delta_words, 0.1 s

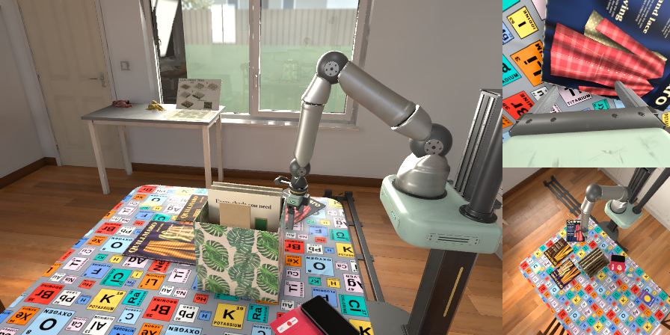R 182 673 1024, 0 100 3, 45 -3 89, 110. Base. Camera 691, 0 40 91, 100 0 0

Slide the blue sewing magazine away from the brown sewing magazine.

R right 37 down 4 near 20 tipnear 1 cw 10 close 1 B500500500
